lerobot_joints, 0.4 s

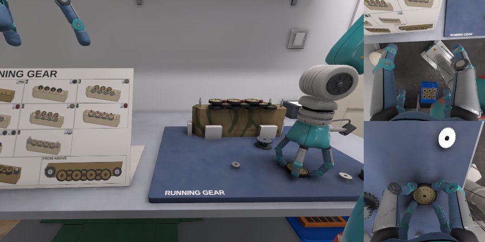R joints -4 119 -50 134 -106 32 126, 175 -497 828, -1 0 -100, -5 100 0, 44, tips 0 -28 123, 28 0 123, 0 29 123, -29 0 123. L joints 110 19 -71 75 -73 97 -10, 415 -52 1112, 0 0 -100, 0 -100 0, 126, tips 0 73 123, 73 0 123, 0 -73 123, -73 0 123. Torso joints 445. Base. Head -43 21. Camera 145 -63 1078, 68 -64 -36, -68 -73 0
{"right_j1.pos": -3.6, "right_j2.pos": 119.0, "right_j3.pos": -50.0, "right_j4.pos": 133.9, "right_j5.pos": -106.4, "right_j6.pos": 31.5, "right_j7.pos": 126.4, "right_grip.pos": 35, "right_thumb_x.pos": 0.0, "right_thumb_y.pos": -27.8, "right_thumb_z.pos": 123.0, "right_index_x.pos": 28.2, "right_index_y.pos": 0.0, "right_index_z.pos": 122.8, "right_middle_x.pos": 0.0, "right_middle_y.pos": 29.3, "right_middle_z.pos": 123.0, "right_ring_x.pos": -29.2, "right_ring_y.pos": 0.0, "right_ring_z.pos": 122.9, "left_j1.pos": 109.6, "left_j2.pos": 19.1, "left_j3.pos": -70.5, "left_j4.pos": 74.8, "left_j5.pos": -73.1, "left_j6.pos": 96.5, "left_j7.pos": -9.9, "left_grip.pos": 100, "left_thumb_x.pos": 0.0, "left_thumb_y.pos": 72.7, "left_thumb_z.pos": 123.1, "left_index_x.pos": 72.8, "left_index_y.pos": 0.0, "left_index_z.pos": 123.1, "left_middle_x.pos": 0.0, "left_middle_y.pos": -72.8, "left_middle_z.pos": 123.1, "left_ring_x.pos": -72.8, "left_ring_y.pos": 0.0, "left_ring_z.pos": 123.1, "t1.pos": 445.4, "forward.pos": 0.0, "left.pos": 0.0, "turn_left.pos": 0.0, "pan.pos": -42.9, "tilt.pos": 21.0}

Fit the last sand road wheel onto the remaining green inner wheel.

{"right_j1.pos": -3.0, "right_j2.pos": 121.9, "right_j3.pos": -49.9, "right_j4.pos": 134.8, "right_j5.pos": -102.6, "right_j6.pos": 30.4, "right_j7.pos": 124.1, "right_grip.pos": 23, "right_thumb_x.pos": 0.0, "right_thumb_y.pos": -17.3, "right_thumb_z.pos": 119.5, "right_index_x.pos": 14.8, "right_index_y.pos": 0.0, "right_index_z.pos": 118.2, "right_middle_x.pos": 0.0, "right_middle_y.pos": 13.9, "right_middle_z.pos": 118.3, "right_ring_x.pos": -14.4, "right_ring_y.pos": 0.0, "right_ring_z.pos": 118.2, "left_j1.pos": 109.6, "left_j2.pos": 19.1, "left_j3.pos": -70.5, "left_j4.pos": 74.9, "left_j5.pos": -73.1, "left_j6.pos": 96.5, "left_j7.pos": -9.9, "left_grip.pos": 100, "left_thumb_x.pos": 0.0, "left_thumb_y.pos": 72.7, "left_thumb_z.pos": 123.1, "left_index_x.pos": 72.8, "left_index_y.pos": 0.0, "left_index_z.pos": 123.1, "left_middle_x.pos": 0.0, "left_middle_y.pos": -72.8, "left_middle_z.pos": 123.1, "left_ring_x.pos": -72.8, "left_ring_y.pos": 0.0, "left_ring_z.pos": 123.1, "t1.pos": 445.4, "forward.pos": -0.1, "left.pos": -0.1, "turn_left.pos": 0.0, "pan.pos": -42.9, "tilt.pos": 21.0}
